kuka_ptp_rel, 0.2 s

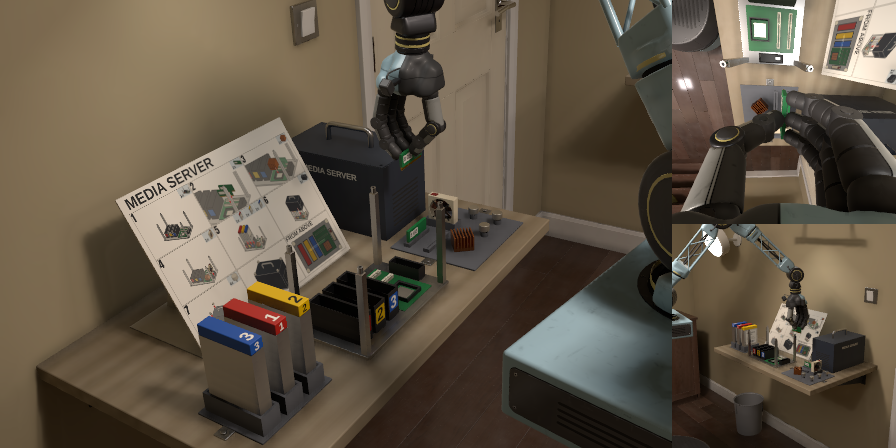R joints 25 33 5 99 -1 44 -30, 710 -242 246, 6 1 -100, 98 18 6, 0, tips 0 -12 175, 30 11 177, 0 11 177, -30 11 177. Torso joints 570. Base. Camera -202 776 796, 66 -59 -46, -70 -71 -8

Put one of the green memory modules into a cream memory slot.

PTP_REL {A1 -3.19, A2 -1.80, A3 0.22, A4 2.60, A5 0.06, A6 -1.15, A7 3.44}
